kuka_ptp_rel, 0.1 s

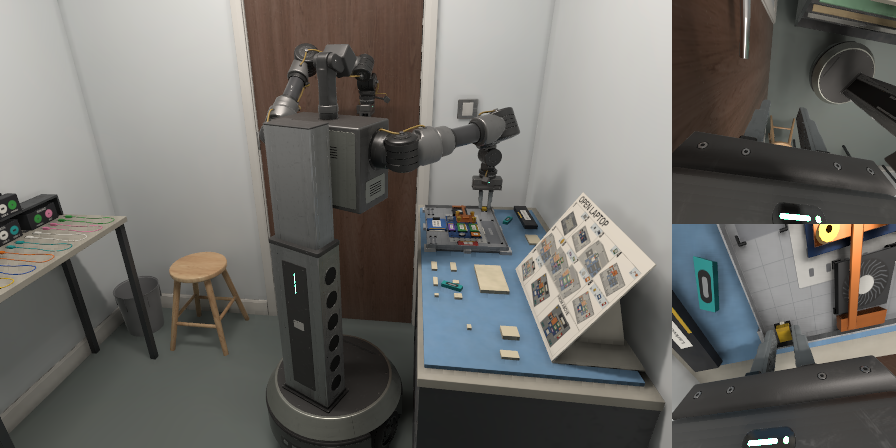R joints 99 34 -122 75 -65 14 -73, 607 -361 850, 1 0 -100, -43 90 -1, 22. L joints 133 15 -121 92 -71 41 94, 537 160 1123, 0 1 -100, -93 -37 -1, 38. Torso joints 698. Base. Camera -1061 -849 1509, 73 55 -40, 59 -81 -4

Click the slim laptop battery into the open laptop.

R: PTP_REL {A1 0.69, A2 0.13, A3 0.10, A4 0.24, A5 -0.58, A6 0.31, A7 -0.05}
L: PTP_REL {A1 0.01, A2 0.03, A3 0.02, A4 0.05, A5 0.00, A6 -0.01, A7 0.02}
